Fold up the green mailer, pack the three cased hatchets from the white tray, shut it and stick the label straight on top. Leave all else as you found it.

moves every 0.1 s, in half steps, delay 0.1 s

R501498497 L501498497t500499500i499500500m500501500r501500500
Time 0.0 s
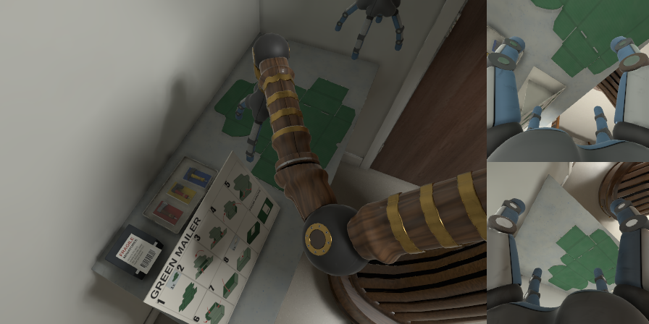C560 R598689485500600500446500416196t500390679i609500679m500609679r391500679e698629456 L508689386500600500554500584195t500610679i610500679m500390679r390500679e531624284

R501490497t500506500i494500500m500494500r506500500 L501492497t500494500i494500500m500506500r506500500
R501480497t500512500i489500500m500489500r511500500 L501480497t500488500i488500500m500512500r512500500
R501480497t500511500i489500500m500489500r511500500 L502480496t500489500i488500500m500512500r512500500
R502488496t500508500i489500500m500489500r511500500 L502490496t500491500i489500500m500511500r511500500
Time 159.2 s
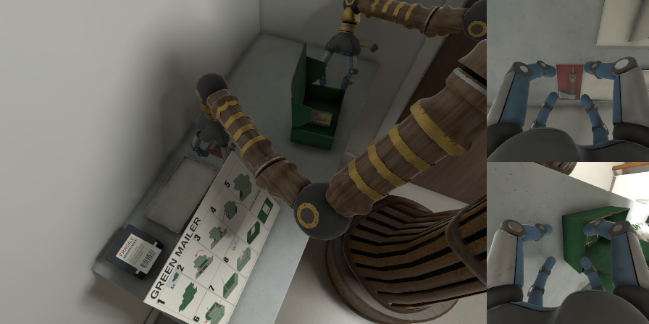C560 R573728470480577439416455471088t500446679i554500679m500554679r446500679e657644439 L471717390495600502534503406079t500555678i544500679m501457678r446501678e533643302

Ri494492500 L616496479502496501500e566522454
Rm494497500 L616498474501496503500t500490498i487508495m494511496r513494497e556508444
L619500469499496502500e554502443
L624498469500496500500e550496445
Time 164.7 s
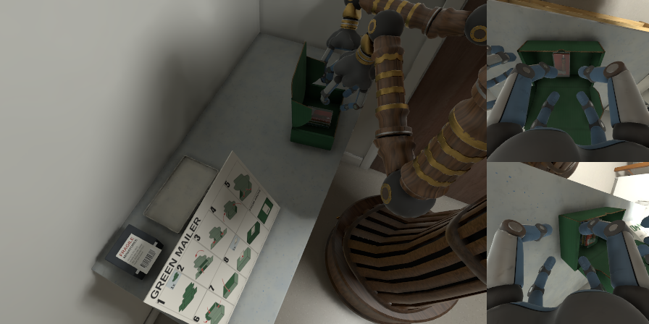C560 R574723469481578441416456469086t500446679i550495679m499551678r446500679e658646437 L565700426477597508544518412062t500541679i540500679m500460679r460500679e583665322

R502500501 Lt500488496i481500493m500515494r515500494
L503500499499500502500t500498500i499500500m500501500r501500500
Lt500496499i494500498m500506498r507500498
L503498495t500505502i509500503m500494503r494500503
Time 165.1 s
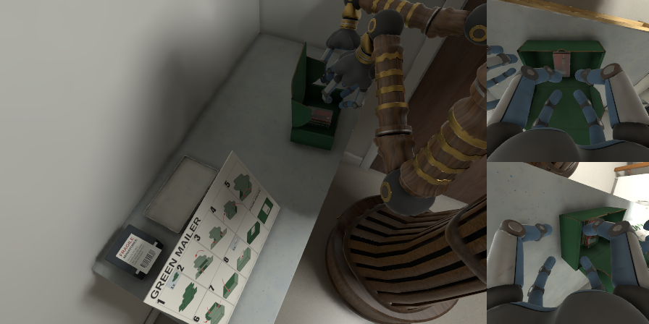C560 R574723469481578441416456469088t500446679i554500679m500553679r446500679e658646437 L565701427477597507544517412049t500535677i532500677m500467677r467500677e583665322

R504498497
hold
Lt500501501
hold
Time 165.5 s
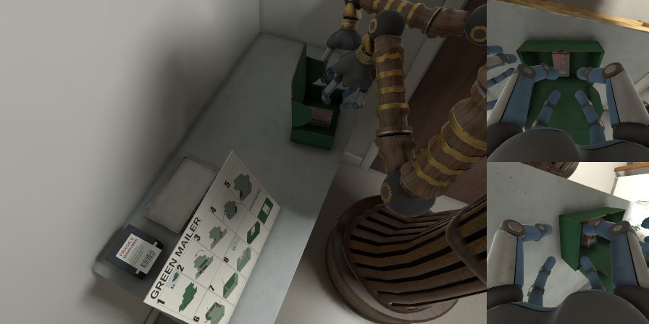C560 R574723469481578441416456469088t500446679i554500679m500553679r446500679e659646437 L565701427477597507544517412055t500538679i537500678m500463678r463500679e583665322

hold
R504498500 L502500501
R505498503 L504500505500502500500 B499500502
R508500507 L505498507 B498500504
R510500510500502500500 L506498510500502500500 B497500506
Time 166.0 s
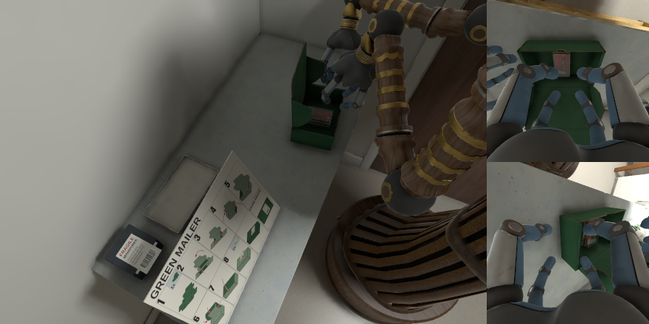C560 R574724469481578441416456469088t500446679i554500679m500553679r446500679e658646437 L565701427477597507544517412055t500538679i538500678m500463678r463500679e584665323

R512498516502504501500 L507498516500504500500 B496499508
R514498519502504501500 L507500520500504500500 B494499510
R518498521500506500500 L510498524500504500500 B493499512
R520498525500506500500 L512498528500506500500 B493499514
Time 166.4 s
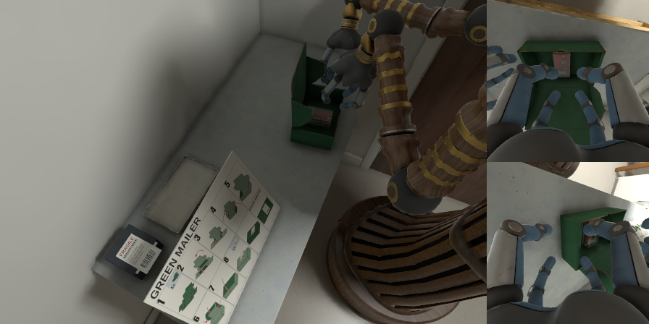C560 R574724470481579441416456469088t500446679i554500679m500553679r446500679e659646437 L565701427477597507544517412055t500538679i538500678m500463678r463500679e587665323

R522498529501506498500 L512498530502508501500 B492499516
R523498532501506498500 L512500535502508501500 B491499517
R524498534500508500500 L513500536500506500500 B491499518
R527498536500508500500 L515498540500508500500 B490499520
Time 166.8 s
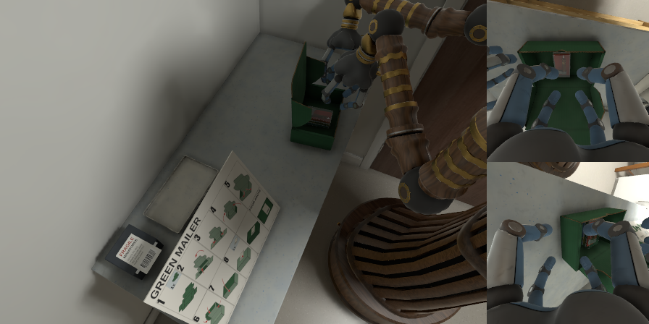C560 R574723470481579441416456469088t500446679i554500679m500553679r446500679e658646436 L566701427477597507543517411055t500538679i538500678m500463678r463500679e593666323

R528498540500508500500 L515498543502508501500 B489499521
R529498542500508500500 L517498543502508501500 B489499522
R530498541500510500500 L518498544500510500500 B489499522
R531498542501510498500 L516498546500510500500 B488498523
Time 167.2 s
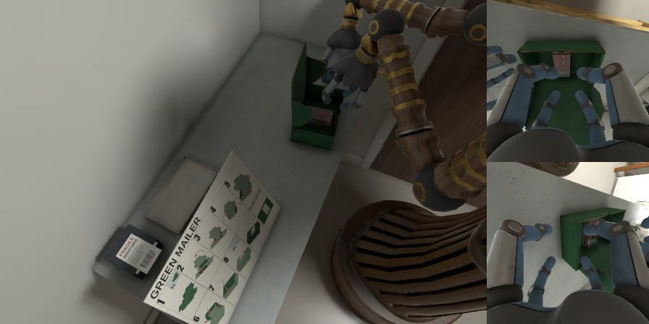C560 R574723470481578441416456469088t500446679i554500679m500553679r446500679e657645436 L566701427477597507544517412055t500538679i538500678m500463678r463500679e601665325

R533500543503510500500 L516498548502510501500 B487498523
R532498543502510501500 L518498548502510501500 B488498524
R533498542500508500500 L517498545502510501500 B488499524
R531498544500508500500 L515498547501508498500 B488499523
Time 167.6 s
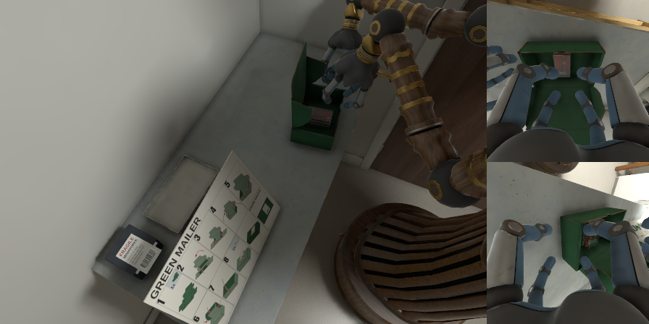C560 R575723470480579441416456469088t500446679i554500679m500553679r446500679e657645434 L566700427477597507543517411055t500538679i538500678m500463678r463500679e610664326

R529500542500510500500 L516500546501508499500 B488499523
R529498540501510499500 L515498543501510501500 B488498523
R528498540501508499500 L515498542501510501500e517488541 B488498522
R527496538500508500500 L516498541500508500500 B489499520
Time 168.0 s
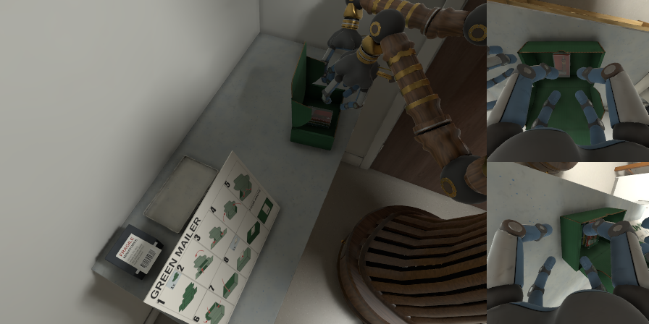C560 R575724470481579441415456469088t500446679i554500679m500553679r446500679e656644434 L566701427477597507543517411055t500538679i538500678m500463678r463500679e619661328

R527496536500508500500 L515498538500508500500 B490499520
R523498533501508499500 L509498536501508501500 B491499519
R520498530501506499500 L509500533503506500500 B491499517
R520498528500506500500 L510498529501506499500 B492499515
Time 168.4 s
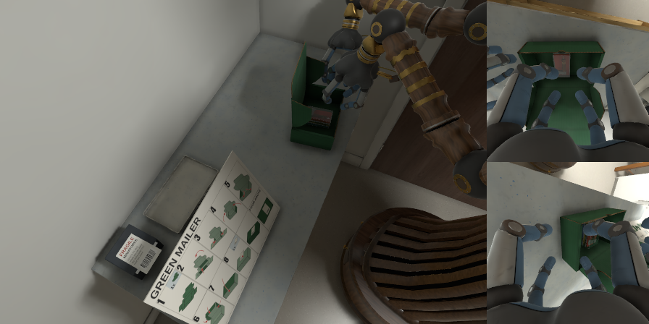C560 R575724470481579441415457469088t500446679i554500679m500553679r446500679e655643434 L566701427477597507543517411055t500538679i538500678m500463678r463500679e622660329

R518498524501506502500 L511498525500506500500 B493499514
R517498520 L510498523501506502500 B494499513
R514498517500504500500 L507498518 B494499511
R510498512 L506498513502502499500 B495499508
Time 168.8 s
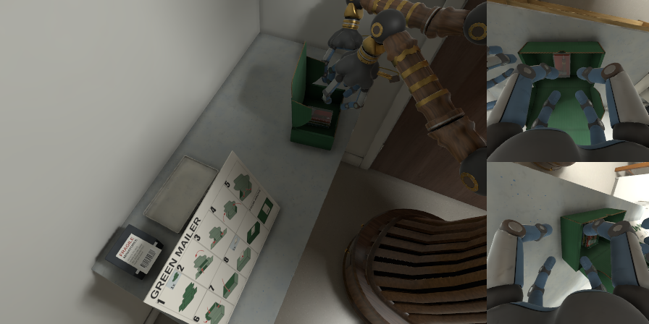C560 R575723470481579441416456469088t500446679i554500679m500553679r446500679e655643433 L566701427477597507543517411055t500538679i538500678m500463678r463500679e626658330

R509498508502502499500 L503498510500502500500 B497500506
R507498505502502499500 L502498506500502500500 B498500504
R503498500 B499500502
R502498499
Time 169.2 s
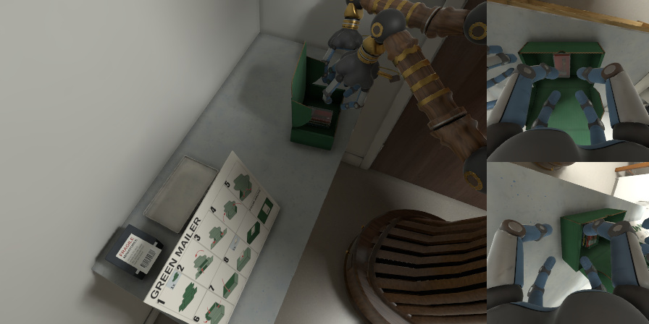C560 R575724469481579441415457469088t500446679i554500679m500553679r446500679e655642433 L566701427477597507544517412055t500538679i538500678m500463678r463500679e627657330

hold
hold
hold
R492498496 L490444497503500508500
R482500496500498500500 L478392502505500516500
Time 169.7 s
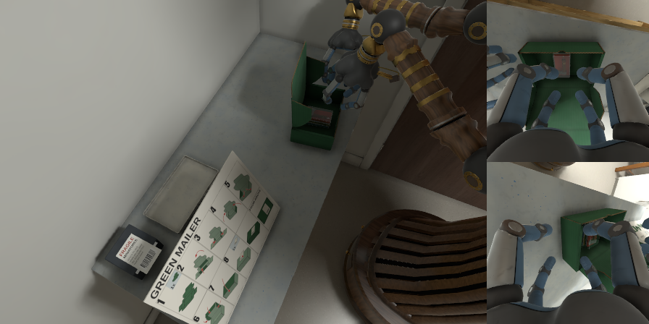C560 R575724470481579441415457469088t500446679i554500679m500553679r446500679e654642434 L565696427475596508543519412055t500538679i538500678m500463678r463500679e627657330

R486506496 L469378506506500518500
R495516494 L457388511504498515500
R498526491 L439404520502498509500
R499526493 L424424529e478456579
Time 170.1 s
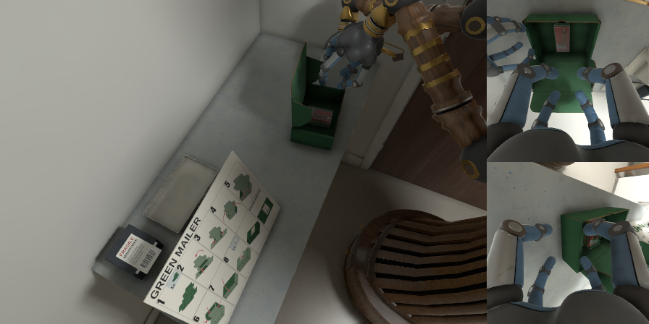C560 R573727469482579441416457468088t500446679i554500679m500553679r446500679e652640435 L558674429465593511541526413055t500538679i538500678m500463678r463500679e626654336

R501518494 L418444532e472452578
Ri497498500m497499500 L415460531500500500500
Ri496497500m495497500 L413482528500500497500
Ri495496500m494497500 L422500523499500496500
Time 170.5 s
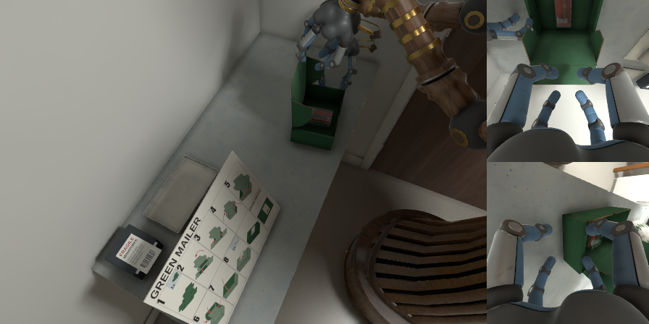C560 R572728469481577439416455469090t500446679i557503679m504556679r446500679e650637438 L537664438466594510542525413055t500538679i538500678m500463678r463500679e617642355

Ri494496500m493496500 L453504512
Ri493496500
Ri492496500m492496500
Ri492495500m491496500
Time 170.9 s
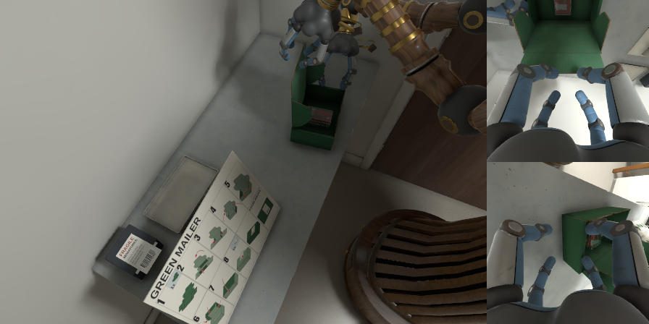C560 R572728469481577439416455469089t500446679i557502679m503555679r446500679e650637438 L531664439468594510542524412055t500538679i538500678m500463678r463500679e614639358

Ri492495500
Ri492495500m492496500
Rm492496500
Ri492494500m491496500 L498500497
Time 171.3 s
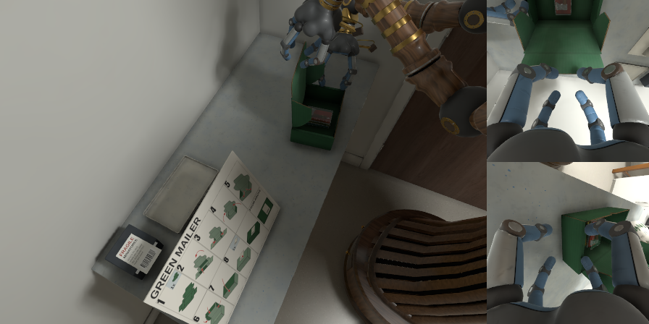C560 R572728469481577439416455469089t500446679i556501679m502555679r446500679e650637438 L531664439467594510542524413055t500538679i538500678m500463678r463500679e614640357

Ri491494500m491495500 L498500497
hold
Rm490495500
Ri491493499
L500510497500500497500
Rm490495499 L503532498
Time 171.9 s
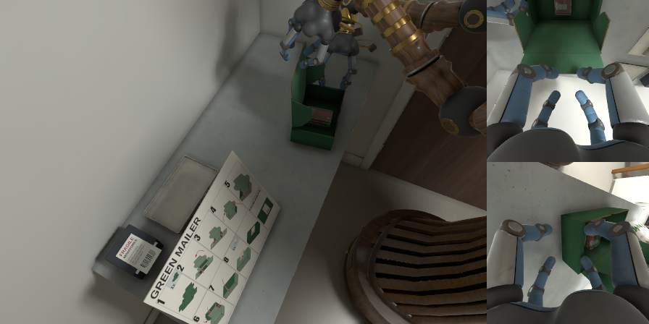C560 R572727469481577439416455469089t500446679i555501680m501554679r446500679e650637438 L531664439467594510542524413055t500538679i538500678m500463678r463500679e614640357

Ri491493498 L505548496499500496500
Rm489495499 L505550496499502496500
Ri490493498 L505538496t500494499i496500500m500504500r504500500
L503518495t500494499
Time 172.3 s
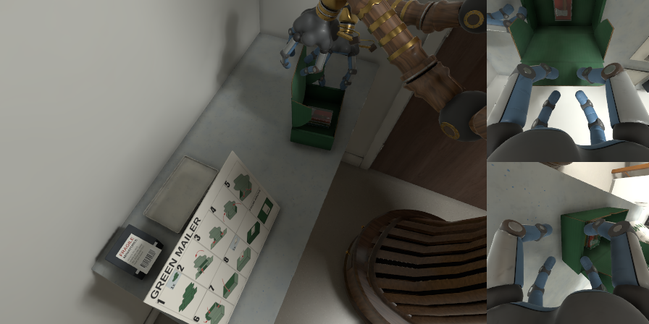C560 R572727469481577439416455469088t500446679i555501679m501554679r446500679e650637438 L532673439470595510542522412055t500538679i538500678m500463678r463500679e614641355

Lt500495500i496500500m500504500r505500500
Ri490493498 Lt500496500i496500500m500504500r505500500
Lt500496500i496500500m500504500r505500500
Rm489496499 Lt500496500i496500500m500504500r505500500
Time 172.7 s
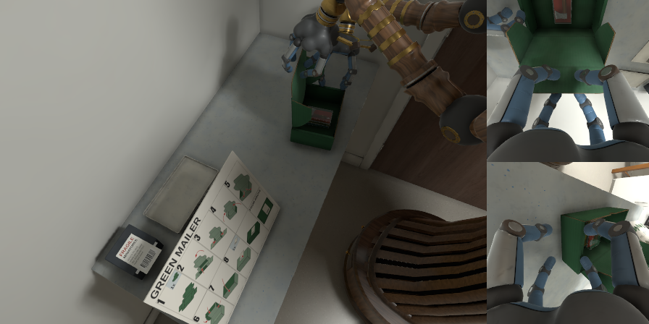C560 R572727469481577439416455469088t500446679i554500679m501554679r446500679e650637438 L533676438470595510542522412045t500531679i533500679m500467679r468500679e614642354

Lt500496500i496500500m500504500r505500500
Lt500496500i496500500m500504500r505500500
Rm489496500 Lt500496500i495500500m500504500r505500500
Ri490493499 Lt500496500i495500500m500505500r505500500
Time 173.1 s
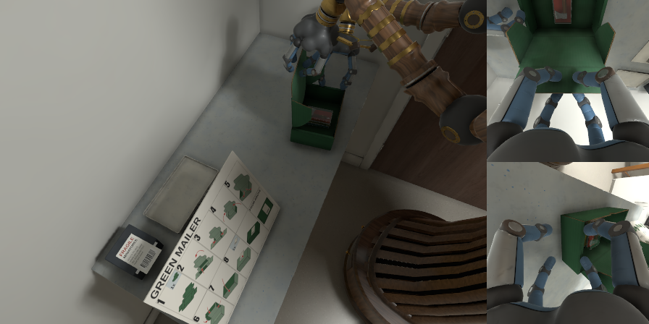C560 R572727469481577439416455469088t500446679i554500679m500554678r446500679e650637438 L533676438470595510542522412035t500526678i529500679m500472679r474500679e614642354

Lt500496500i495500500m500505500r505500500
Lt500496500i495500500m500505500r505500500
Lt500496500i495500500m500505500r505500500
Lt500496500i495500500m500505500r506500500
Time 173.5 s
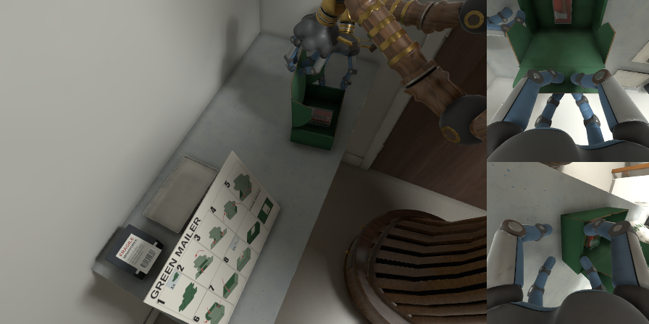C560 R572727469481577439417455469088t500446679i554500679m500554679r446500679e650637438 L533676438470595510542522412024t500521678i523500679m500477679r479500679e614642354

Ri490492498 Lt500496501i495500500m500505500r506500500
Rm488496500 Lt500496501i495500500m500505500r506500500
Ri489492498 Lt500495500i494500500m500505500r506500499
Lt500500499i494500500m500506500r501500499
